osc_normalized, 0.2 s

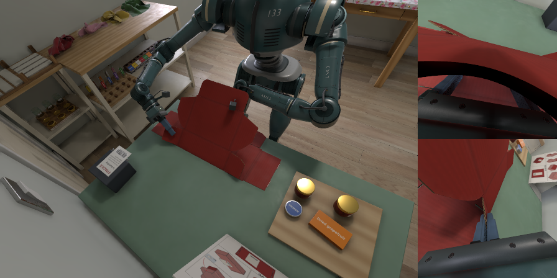R 542 -165 47, 16 75 -64, 56 47 68, 3. L 445 29 18, 75 -1 -66, -1 -100 0, 103. Base. Camera 855 338 704, -43 -42 -80, -55 82 -14

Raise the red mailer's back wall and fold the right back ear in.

[0.037, -0.009, 0.017, 0.126, 0.284, -0.154, 0.93, 0.000, 0.000, 0.000, 0.000, 0.000, 0.000, -0.87, 0.000, 0.000, 0.000]
